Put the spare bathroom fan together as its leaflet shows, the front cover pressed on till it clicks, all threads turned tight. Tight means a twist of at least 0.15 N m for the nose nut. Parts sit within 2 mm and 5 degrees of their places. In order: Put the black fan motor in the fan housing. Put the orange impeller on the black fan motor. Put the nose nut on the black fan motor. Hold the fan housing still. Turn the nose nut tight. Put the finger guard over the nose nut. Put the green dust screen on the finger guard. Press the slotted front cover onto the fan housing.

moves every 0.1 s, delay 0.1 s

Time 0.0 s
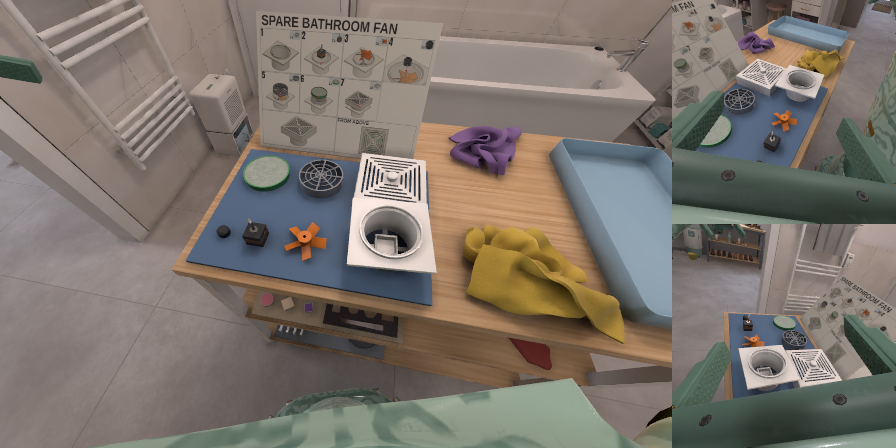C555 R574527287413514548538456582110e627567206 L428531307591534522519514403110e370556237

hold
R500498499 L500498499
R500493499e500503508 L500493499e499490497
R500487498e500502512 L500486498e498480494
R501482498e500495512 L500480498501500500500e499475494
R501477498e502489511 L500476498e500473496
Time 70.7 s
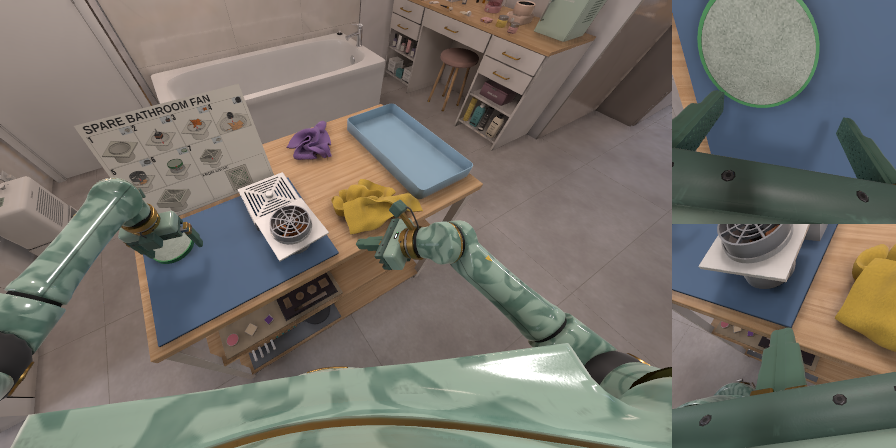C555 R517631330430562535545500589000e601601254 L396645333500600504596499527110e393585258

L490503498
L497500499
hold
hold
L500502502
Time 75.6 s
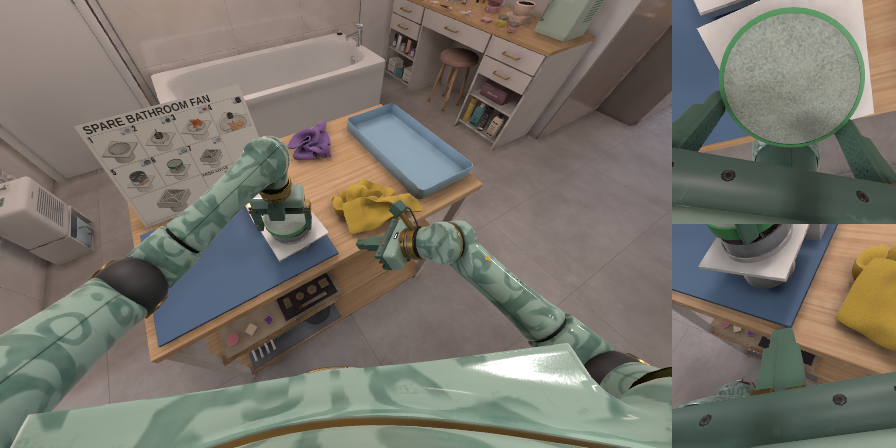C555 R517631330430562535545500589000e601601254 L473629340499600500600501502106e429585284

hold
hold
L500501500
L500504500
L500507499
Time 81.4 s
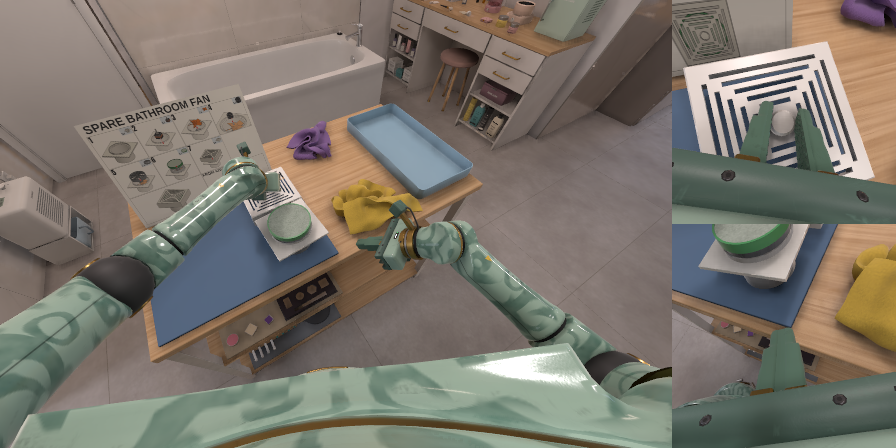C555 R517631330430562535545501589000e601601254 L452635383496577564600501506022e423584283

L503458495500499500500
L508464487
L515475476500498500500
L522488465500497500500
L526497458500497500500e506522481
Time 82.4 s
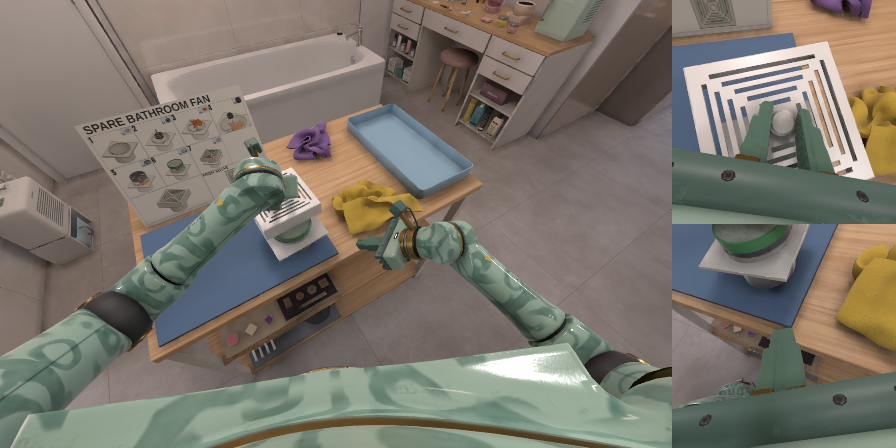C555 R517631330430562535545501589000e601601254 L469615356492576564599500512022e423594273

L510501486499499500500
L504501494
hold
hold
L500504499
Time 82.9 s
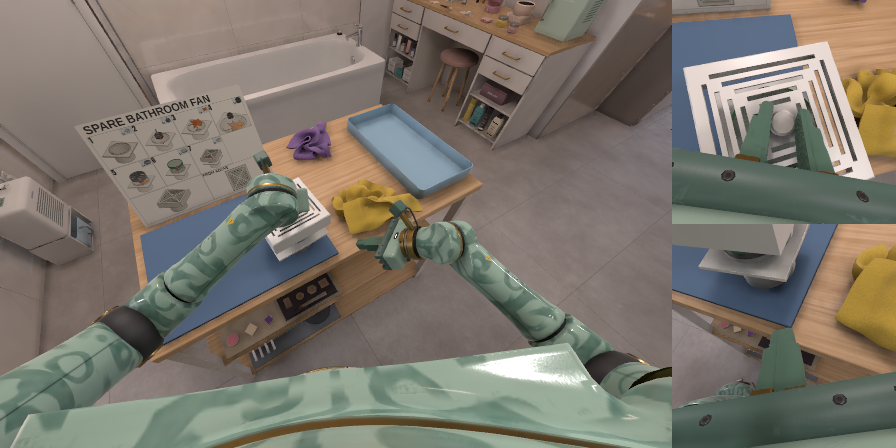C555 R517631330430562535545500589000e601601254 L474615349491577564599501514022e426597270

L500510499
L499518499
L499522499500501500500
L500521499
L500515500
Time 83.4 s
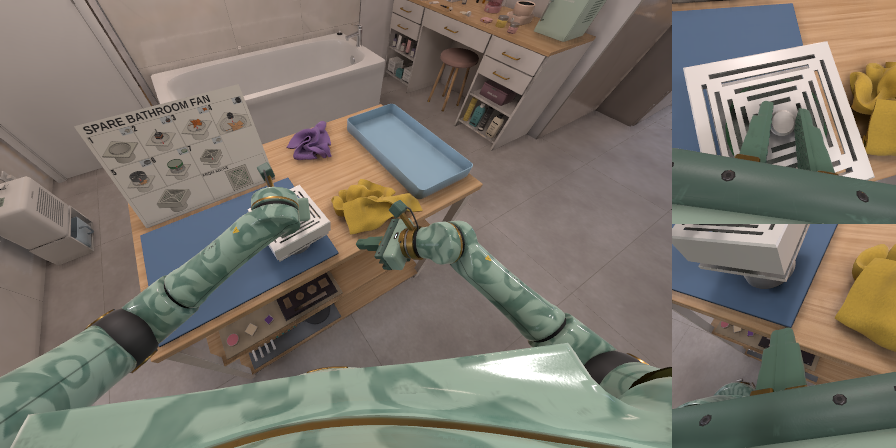C555 R517631330430562535545500589000e601601254 L474623349491577564599501513022e425597268

L500509500
L500505499
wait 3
L500503499
L500504499
L500506499
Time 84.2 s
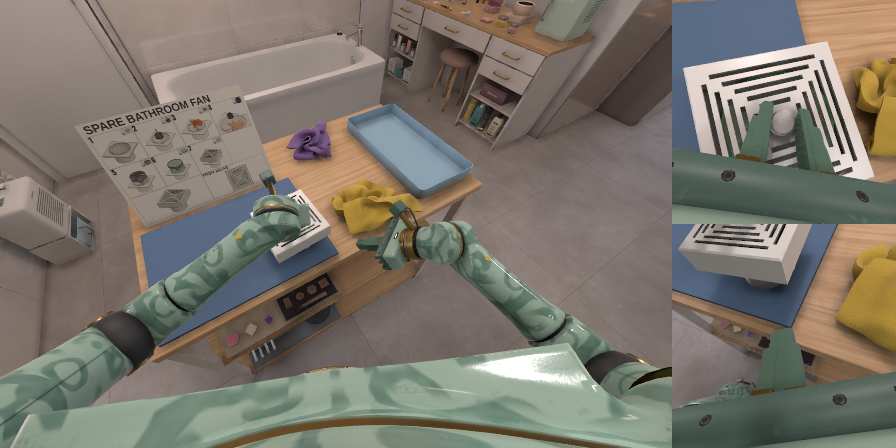C555 R517631330430562535545500589000e601601254 L474627349491576564599500513022e424597268

L500509499
L500512499
L500515500
L500516500
L500516499
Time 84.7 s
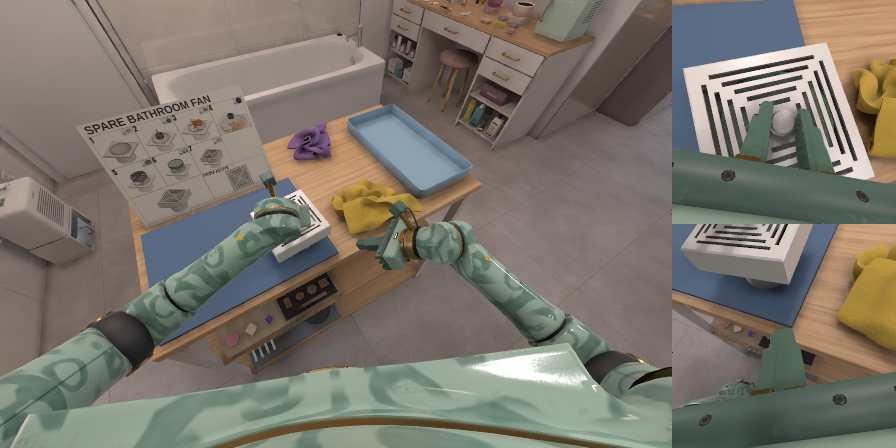C555 R517631331430562535545500589000e601601255 L474627350491575565599500513022e423598268

hold
hold
L500514499
L500511499497500500500
L500507499498500500500
L500502499
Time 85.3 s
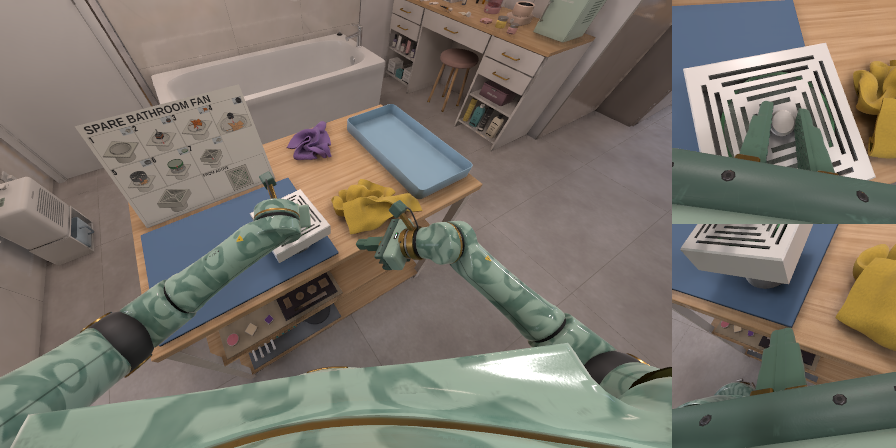C555 R517631330430562535545500589000e601601255 L474627349491575566599500513022e423598268

L500499499499500500500
L501495499
L501494499
L500493500
hold
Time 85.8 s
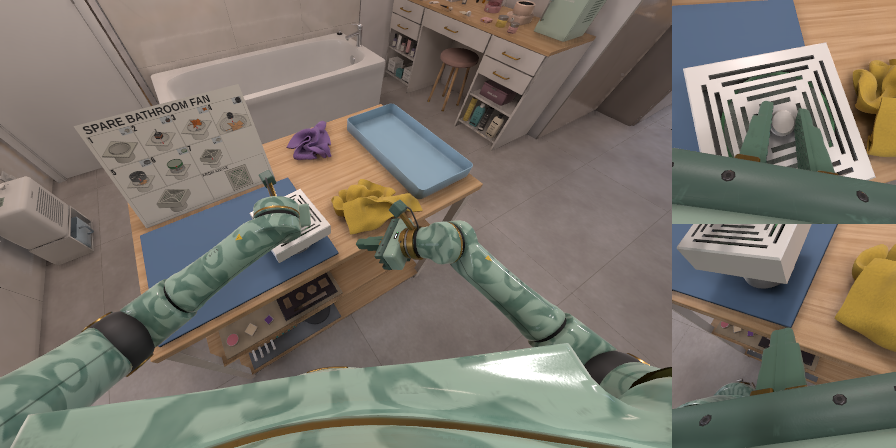C555 R517631330430562535545500589000e601601254 L474626349491576565599500513022e424598267

L500497500
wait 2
L500499499
L500500499
L500502499
L500503499
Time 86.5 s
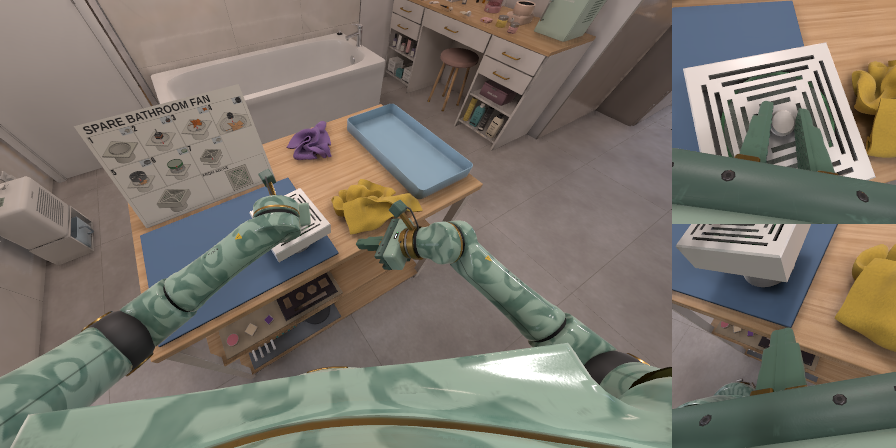C555 R517631330430562535545500589000e601601254 L474626349491575565599500513022e424597268

L500503499
L500501499
hold
hold
R500500500500500500540 L500500499500500500523
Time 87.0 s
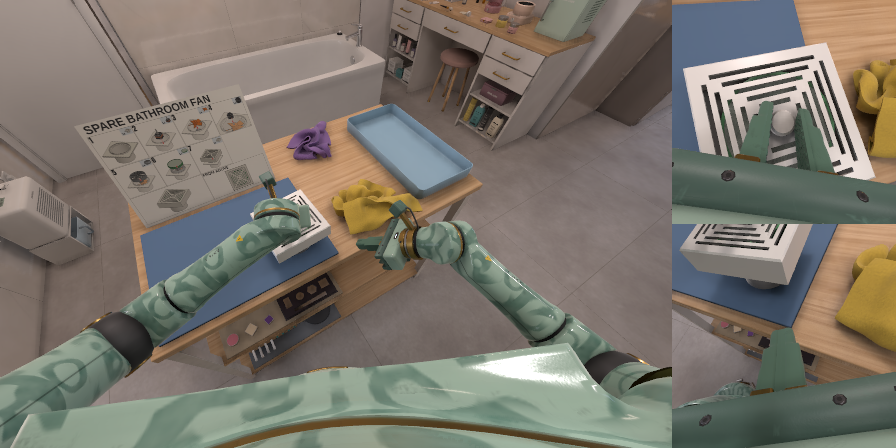C555 R517631330430562535545500589000e601601254 L474627349491575565599500513022e423598267

R500499500500500500540
R500499499500500500540
R500500499501500500540 L500500500
R500500500501500500540
R500500500500500500534
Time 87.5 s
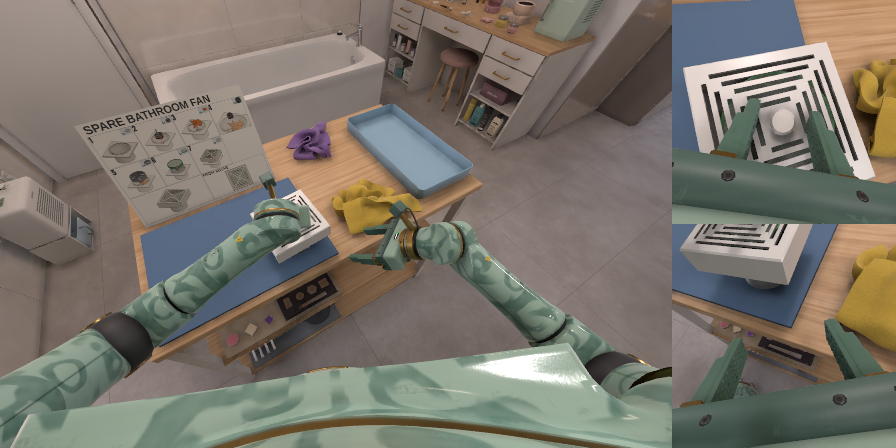C555 R517631330430562535545500589086e601601254 L474627349491575565599500513045e423598267

hold
hold
hold
L500496498
L500491495
L502484489
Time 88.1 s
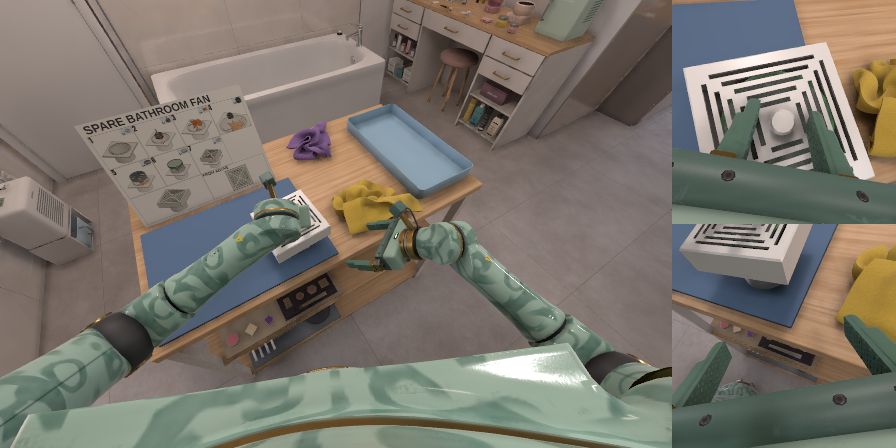C555 R517631330430562535545500589110e601601254 L474627348491575565599500513045e423598267

L503478483
L503473478
L503473476500500501500
L503478480
L503485486
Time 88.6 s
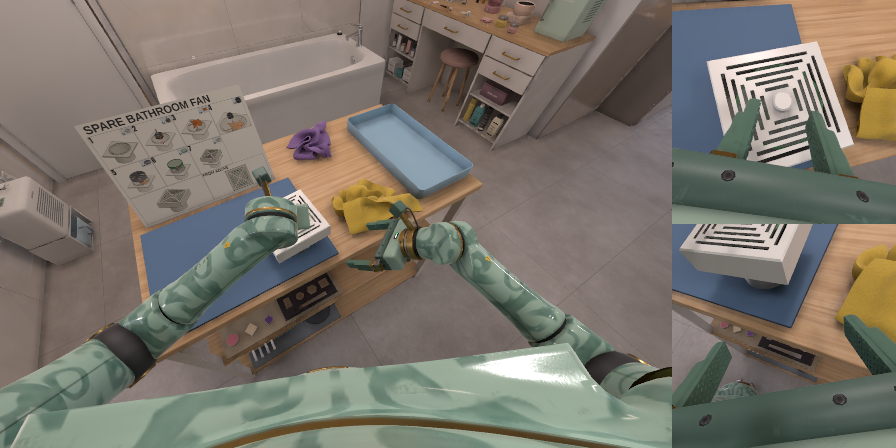C555 R517631330430562535545500589110e601601254 L475615339491575566599500513045e425600264

L501492493
hold
hold
hold
hold
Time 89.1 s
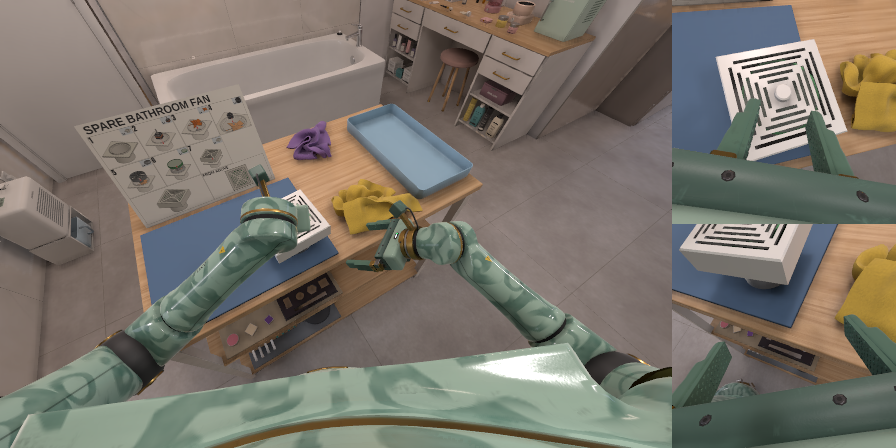C555 R517631330430562535545500589110e601601254 L475611336491575565599501513045e427602262

hold
hold
hold
hold
hold
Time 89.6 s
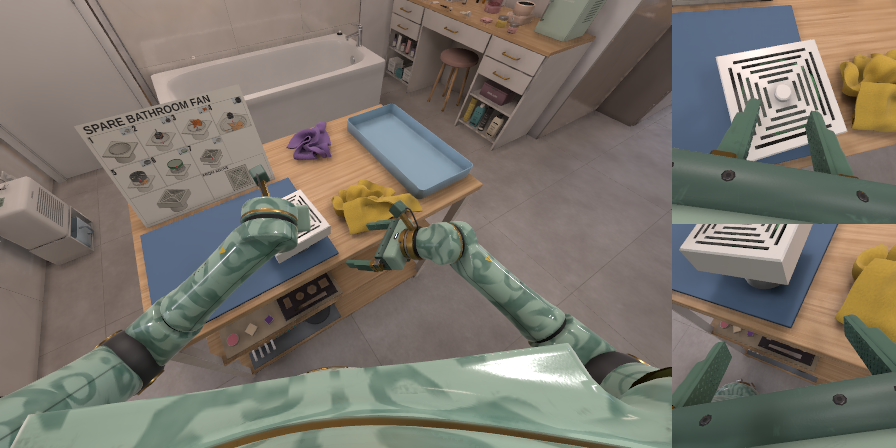C555 R517631330430562535545500589110e601601254 L475611336491575565599501513045e427602262

done
